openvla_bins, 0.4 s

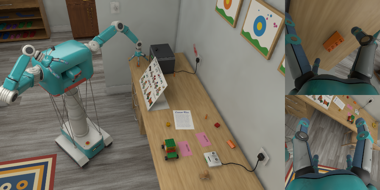R -525 -168 1505, 74 45 50, -5 77 -63, 126, tips 0 -73 123, 72 0 123, 0 72 123, -72 0 123. L -42 -355 2448, -1 75 66, 2 66 -75, 112, tips 0 63 123, 97 0 108, 0 -63 123, -95 0 109. Base. Camera 1412, 1 -75 -67

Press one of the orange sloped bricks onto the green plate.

128 128 128 128 128 128 255 128 128 128 128 128 128 128 128 128 128 128 128 125 142 141 128 127 127 168 128 117 128 128 128 128 128 141 128 128 128 128 128 128 128
